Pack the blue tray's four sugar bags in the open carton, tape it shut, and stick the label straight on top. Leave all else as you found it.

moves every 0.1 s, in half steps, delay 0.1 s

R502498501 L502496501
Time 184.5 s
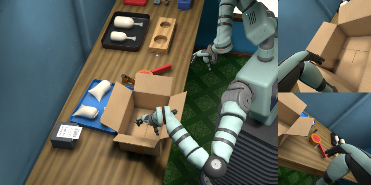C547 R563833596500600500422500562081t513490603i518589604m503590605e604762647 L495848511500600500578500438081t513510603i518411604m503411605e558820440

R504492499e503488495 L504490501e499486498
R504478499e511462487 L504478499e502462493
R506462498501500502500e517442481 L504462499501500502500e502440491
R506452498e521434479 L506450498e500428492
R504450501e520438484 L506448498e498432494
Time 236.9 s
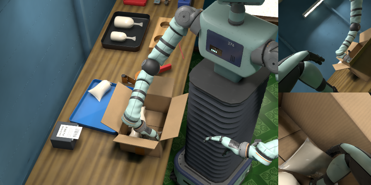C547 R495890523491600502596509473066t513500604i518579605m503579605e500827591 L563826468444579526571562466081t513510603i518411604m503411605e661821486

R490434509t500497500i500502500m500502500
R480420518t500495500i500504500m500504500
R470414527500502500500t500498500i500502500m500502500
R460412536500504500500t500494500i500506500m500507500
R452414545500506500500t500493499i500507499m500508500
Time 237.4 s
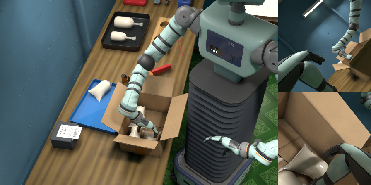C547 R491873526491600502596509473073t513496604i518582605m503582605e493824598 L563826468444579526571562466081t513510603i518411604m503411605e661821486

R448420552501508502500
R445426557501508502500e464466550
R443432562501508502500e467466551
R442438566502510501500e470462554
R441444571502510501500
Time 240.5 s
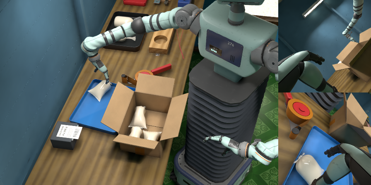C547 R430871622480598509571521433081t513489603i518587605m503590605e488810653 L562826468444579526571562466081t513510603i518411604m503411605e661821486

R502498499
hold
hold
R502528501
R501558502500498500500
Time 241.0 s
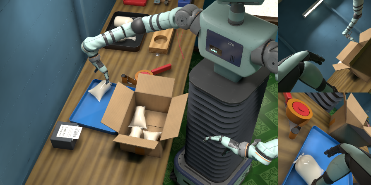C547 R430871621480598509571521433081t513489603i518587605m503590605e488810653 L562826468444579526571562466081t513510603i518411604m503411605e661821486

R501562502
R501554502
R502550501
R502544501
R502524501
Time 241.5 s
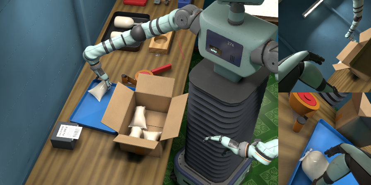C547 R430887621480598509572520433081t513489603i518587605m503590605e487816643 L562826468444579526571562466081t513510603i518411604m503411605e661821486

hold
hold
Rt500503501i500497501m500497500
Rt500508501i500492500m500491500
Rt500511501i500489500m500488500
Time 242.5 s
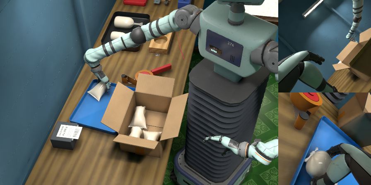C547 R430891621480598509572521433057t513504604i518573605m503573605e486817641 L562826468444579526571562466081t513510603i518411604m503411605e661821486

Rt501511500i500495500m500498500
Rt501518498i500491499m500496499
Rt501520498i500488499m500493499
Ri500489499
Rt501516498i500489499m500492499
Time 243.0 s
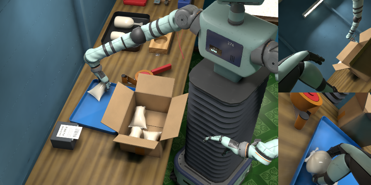C547 R430891621480598509572521433046t513511605i517569605m503571606e486817641 L562826468444579526571562466081t513510603i518411604m503411605e661821486

R502496499t501516497i500488499
Rm500492499
Rt501516497i500489498
Ri500489498m500493499
R504494501t501516497i500489498m500493499
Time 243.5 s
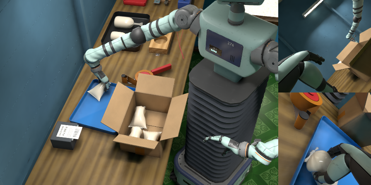C547 R430891621480598509572521433036t513516604i517564605m503566605e486817641 L562826468444579526571562466081t513510603i518411604m503411605e661821486

R509470495
R513440488
R516416483i500490499m500493499
R517402481t501513497
R517396479499498498500t500512498i500492499m500494499
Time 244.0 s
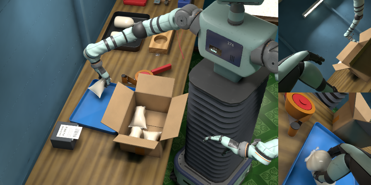C547 R433877618480597509571521433033t513517604i517562605m504564606e489815650 L562826468444579526571562466081t513510603i518411604m503411605e661821486

R516394475499496498500t500509499i500494499m500495499
R516394468501494498500t500507499i500495499m500496499
R520396461501494498500t500506499i500496499m500497499
R524402454501492496500t500506499i500496500
R531408448503490495500e479460491
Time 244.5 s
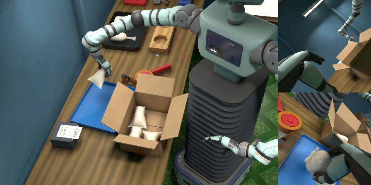C547 R437850610480598510575522437038t513514605i517564605m504565606e486802658 L562826468444579526571562466081t513510603i518411604m503411605e661821486

R540416441503490495500t500510499i500493499m500495499e479466485
R546426433503490495500t501515497i500490498m500493498e478464479
R553438429503488497500t501517497i500489498
R560448425503488497500
R566460423501488496500t501514498i500492499
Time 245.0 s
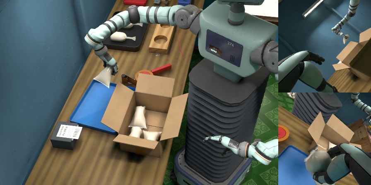C547 R449831592482598513582522447035t513516604i517562605m504564606e481792654 L562826468444579526571562466081t513510603i518411604m503411605e661821486

R570472422501488496500t500512498i500493499m500495499
R575482425503488495500t500509498i500495499
R579492428503488495500t500507499i500496499m499496499e485518446
R582506431503488495500t500506499i500497499e490530443
R582518436503488495500t500508499i500495500
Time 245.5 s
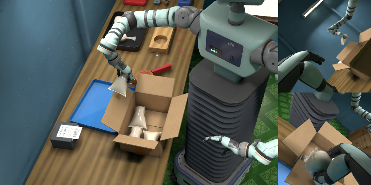C547 R467827573484598514587521456037t513514605i517563605m504565606e476792642 L562826468444579526571562466081t513510603i518411604m503411605e661821486

R582530444503488495500t501513498i500492499m500494498
R582542452503490495500t501519496i500489498m500492498
R577556462501490498500t501520496i500489498
R572566474501488498500t501517497i500491498m500493498e523564464
R565576486501490496500t501512498i500493499m500495499
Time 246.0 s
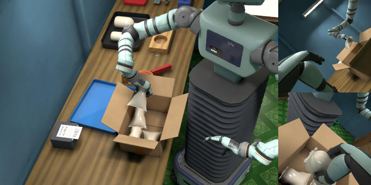C547 R490841558486598517593519468033t512517604i517561605m504564606e476803628 L562826468444579526571562466081t513510603i518411604m503411605e661821486

R555580495501492498500t501508499i500495500m500496499
R533552499t501506499i500497500
R511514501500498500500t501506499i500497500m500496499
Rt501506499i500497499m500496499
R501496502t500506499m500497499
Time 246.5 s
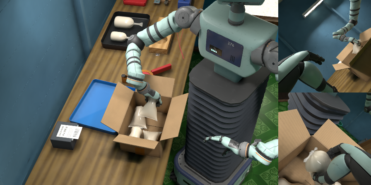C547 R500855556486598518595518473037t512514605i517563606m504565606e482815624 L563826468444579526571562466081t513510603i518411604m503411605e661821486

Rt500507499
Rt501512499i500494500m500495499
Rt501517497i500490498m500493498
Rt502520496i500488498m500492498
Rt502518496i500489498
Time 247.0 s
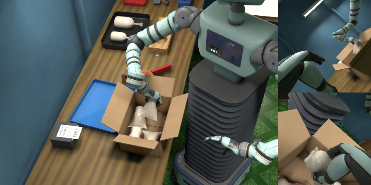C547 R500855556486598517595518473035t512515605i517562605m504564606e482815624 L563826468444579526571562466081t513510603i518411604m503411605e661821486

Rt501512498i500493499m500494499
Rt501508499i500495500m500496499
Rt501506499i500497499m500497499
Rt501506499i500497499
Rt501506499
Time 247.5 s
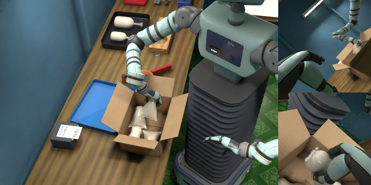C547 R500855556486598517595518473036t512515605i517563606m504564606e482815624 L562826468444579526571562466081t513510603i518411604m503411605e661821486

Ri500496500
Rt501512498i500493499m500495498
Rt501517497i500490498m500493498
Rt501519496i500489498m500492498
hold
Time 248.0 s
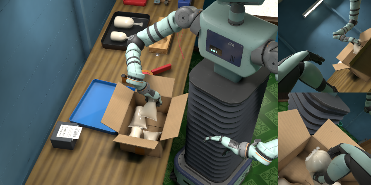C547 R500855556486598517595518473036t513515604i517562605m504564605e482815624 L562826468444579526571562466081t513510603i518411604m503411605e661821486

Rt501514498i500492499m499494499
R503506503t502515497i500491498
R510534507499498498500t502517496i500490498m500493498
R517560510t502516496m500493498
R520570511500498500500t502515497i500491498m500494498e537550506
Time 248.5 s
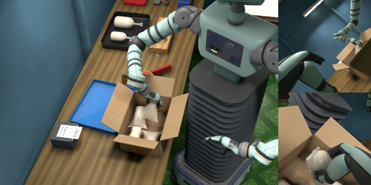C547 R501858557487598517595517474033t512517604i517561605m503563606e484817625 L563826468444579526571562466081t513510603i518411604m503411605e661821486

R520568511500496500500t501513498i500492499e538548504
R517564510t501512498i500493499e536540502
R512560507500498500500t501512498m500495499
R507554504t501511498i500493499
R503546503t501510498i500494499
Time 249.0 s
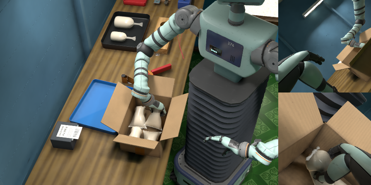C547 R505880559488598518596517476033t512517605i517561605m504563605e493829626 L563826468444579526571562466081t513510603i518411604m503411605e661821486

R501540502m500495499
R502532501t501509499i500495499m500496499
R501516502t500502500i500501500m500502500
Rt500491500i500511500m500511500
Rt500486500i500515500m500515500
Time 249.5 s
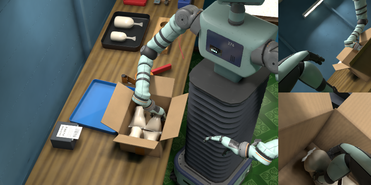C547 R505888559487598518596517476039t513513605i517564606m504565605e498833625 L563826468444579526571562466081t513510603i518411604m503411605e661821486

Rt500487499i500514499m499513499
Rt500489499m500508500
Rt500495499i500503500m500502500
Rt500499500
Rt500502500
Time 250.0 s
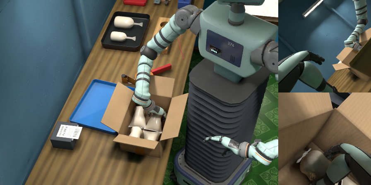C547 R505888559487598518596517476069t513498604i518579605m504579605e498833625 L563826468444579526571562466081t513510603i518411604m503411605e661821486

Ri500499500
R501498502
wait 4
R501498504
hold
hold
R486482496502520493500
R471466487502538485500
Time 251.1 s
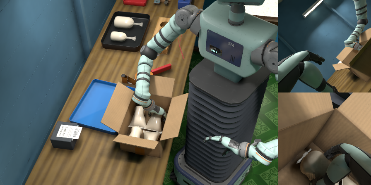C547 R505888559487598518596517476066t513500604i518578605m504579605e498833625 L563826468444579526571562466081t513510603i518411604m503411605e661821486

R461454480501544481500e483486499
R454446478503544481500t500504500i500497500m500497500e480482495
R450440477503544482500t500510500i500492500m500492500
R449438475501544483500t500513500i500488500m500488500
R451440474501544483500t500513500i500488500m500488500
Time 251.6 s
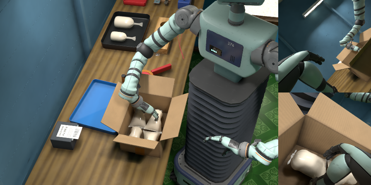C547 R495876554511597521580503441060t513504604i517575605m504576605e492828625 L562826468444579526571562466081t513510603i518411604m503411605e661821486

R450442477503544482500t500511500i500488500m500488500
R452442478501544481500t500510500i500488500m500488500
R455446479501544481500t500499500i500499500m500499500
R457448481501544483500t500505499i500496499m500498499
R460452482501544483500t500502500i500497500m500496500
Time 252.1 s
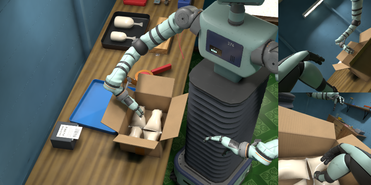C547 R482860546536593513548493413027t513519604i517559605m504559606e486821624 L562826468444579526571562466081t513510603i518411604m503411605e661821486

R462454484501544483500m500495500
R464456483503544482500t500503500
R465458485503544482500t500504499i500497499
R467460486501546483500t500510498i500493498m500497499e501498512
R470462490501546483500t500499500i500499500m500499500
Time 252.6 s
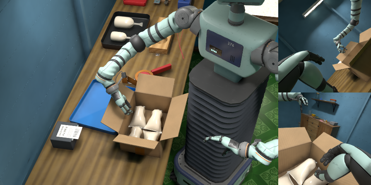C547 R472848541553585496506491401021t513522604i517555605m504556605e484817627 L562826468444579526571562466081t513510603i518411604m503411605e661821486

R470464490501544481500t500503499i500497499m500498499
R472466489501544481500t499496501i500504501m500501500
R474466491501544483500
R473466491502542485500
R474468491502538485500t500499501
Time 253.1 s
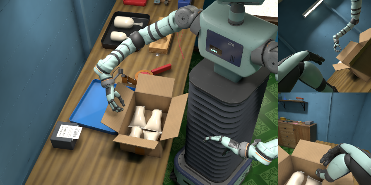C547 R463838536560575473463496407018t513524604i517554605m504555605e484816632 L562826468444579526571562466081t513510603i518411604m503411605e661821486

R486478496499524490500
hold
R502498501500502500500
hold
hold
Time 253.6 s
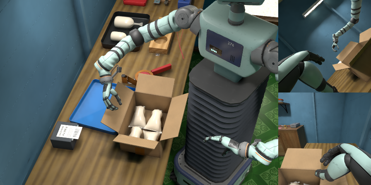C547 R460834535560571462446500416020t513523605i517555605m504555605e483814634 L562826468444579526571562466081t513510603i518411604m503411605e661821486

hold
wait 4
B500501499
B501504492
B501508483
B502512474
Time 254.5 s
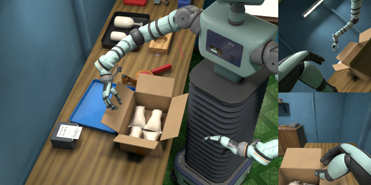C547 R459834536559571461445500417020t513523605i517555605m504555605e484814634 L561826468445579527571561465081t513510603i518411604m503411605e660821485

B503517466
B504521457
B504524449
B505527443
B506530437
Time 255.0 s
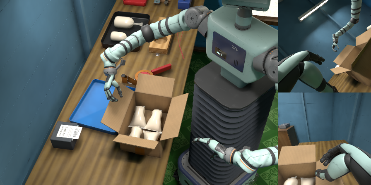C547 R460834549552571452432500427020t513523605i517555605m504555605e498814642 L549826465450579536564562454081t513510603i518411604m503411605e651821468

B506533432
B507534427
B508536424
B508537422
B508538420
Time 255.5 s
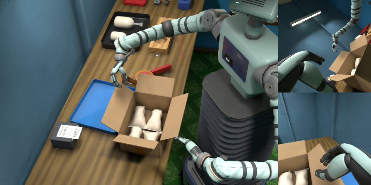C547 R464834569539571441416500445020t513523605i517555605m504555605e526814650 L531826466460579547551562440081t513510603i518411604m503411605e627821442

B508538420
B508538420
B507537422
B507535425
B507534429
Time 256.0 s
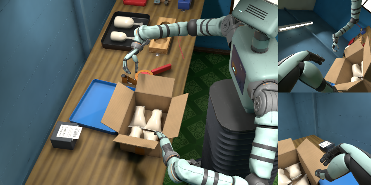C547 R478834593517571431403500476020t513523605i517555605m504555605e560814650 L506826474478579558528562427081t513510603i518411604m503411605e593821421

B507532433
B506529438
B505526445
B504523453
B503519460
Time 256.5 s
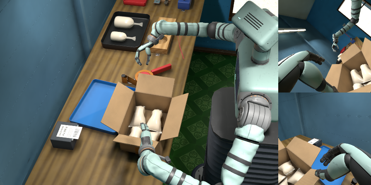C547 R491834606501571429400500498020t513523605i517555605m504555605e586814642 L492826483491579561511562422081t513510603i518411604m503411605e562821412

B502515468
B502511477
B501507486
B500503494
hold
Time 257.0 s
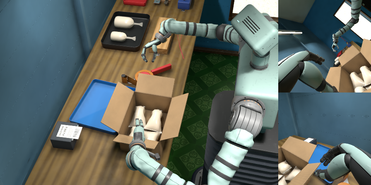C547 R498834611494571430400500509020t513523605i517555605m504555605e597814636 L486826489498579562503562421081t513510603i518411604m503411605e548821410

hold
R504520501 L502516501
R504542499 L499534498
R503550497 L499542498
R505550496 L501542498
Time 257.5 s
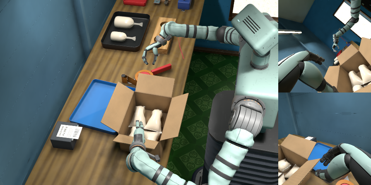C547 R499839611494571429400500509020t513523605i517555605m504555605e598816635 L486830489498579562503562421081t513510603i518411604m503411605e548823412

R505548495 L501540498
R504544491 L502538501
R500540484 L505534509502504499500
R496534472 L506530515504506501500
R492526463 L509524524508508500500
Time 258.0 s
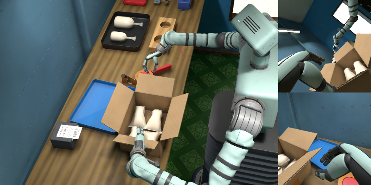C547 R499853608494571429400500509020t513523605i517555605m504555605e598823630 L486843491499578563501563422081t513510603i518411604m503411605e550828415

R491518459 L512516530510510499500
R492494465 L512494530
R494470473 L512472530
R496460472 L513464532496502501500
R496460470 L512466534490504501500
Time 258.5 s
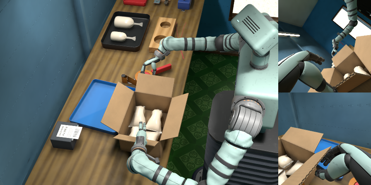C547 R496854600494571430400500509020t513523605i517555605m504555605e596825628 L489843498503575566498567425081t512511603i518411604m503411605e549831420

R493464467 L512470536488504501500
R492468463i501500500 L513474538490504501500
R491474459 L514478542490504501500t501498501
R490480457 L514482544488504501500
R491486455 L514486544488504501500
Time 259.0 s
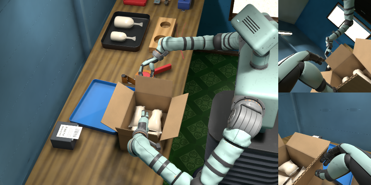C547 R493845589493571430400500509020t513523605i518555605m504555605e593823628 L492836509504582557494557418081t513512603i518411604m503411605e543827421

R491492455 L515492546488502501500t501497501
R491496455 L515498548484504502500
R490502457i500501501e483516476 L515502548482504503500
R491510459 L515508548482504503500t501496501
R493514458i500502501 L515514546482504501500t500496501
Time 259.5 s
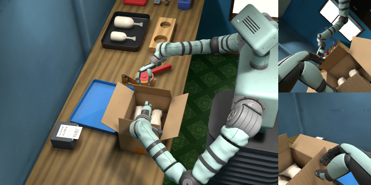C547 R490845577493571430400500509019t513523605i518555605m504555605e588825624 L496837522505590544490544411081t513512603i518411604m503411605e535824427

R494520462 L514520544482502501500
R492524465 L516524543482502503500
R493528469 L516526541480504503500
R494530473i500503500 L513530540480504503500t501496502
R498534478i500501500 L512536536482502503500t501495502
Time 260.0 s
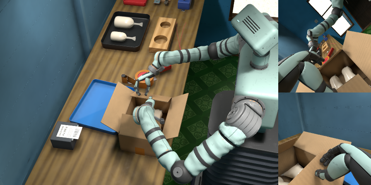C547 R488851568493571430400500509020t513523605i518556606m504555604e585829618 L499843532504596528486529405081t512512603i518411604m503411605e527821437

R499536482i500499500m499502502 L511540532482502503500
R501536487i500499500 L509544526480502503500t501493502
R502532491 L508548523478500504500t501493502
R501518498m500503502 L507550519480500503500
L506548513482500503500
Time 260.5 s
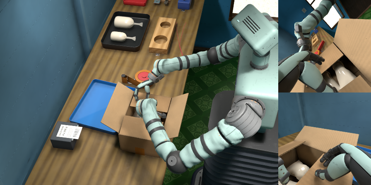C547 R487861564493571430400500509020t513523605i518556606m503554605e584832613 L501857540501600507484507402081t513510603i518411604m503411605e524821448

R502500501 L504528507488500503500
Rm500504502
hold
hold
R478460504510506499500
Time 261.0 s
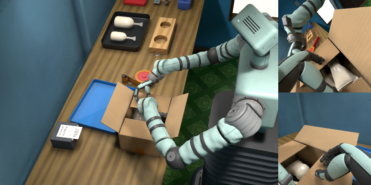C547 R487861564493571430400500509020t513523605i518556606m504555606e585833613 L502862542500600500484500401081t513509604i518411604m503411605e523821452

R453422509520512498500m499503501 Lt500498500
R434416510522514498500m500500499
R424424509521512500500m500498499
R417432509519510501500m500498499 Lt500498500
R417440509517510501500 L502500499
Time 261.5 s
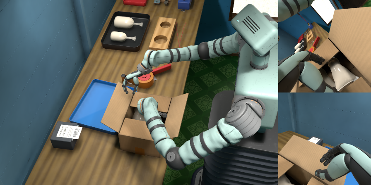C547 R471844567488582443402499519021t513523605i518556606m503557606e570823612 L502862542500600500484500401081t513508603i518411604m504410605e523821452

R422458510515508502500
R430480509515508502500 Lt500498500
R446512507516510500500 Lt501497500
R460540507514510498500
R477552506509504495500 Lm499500500
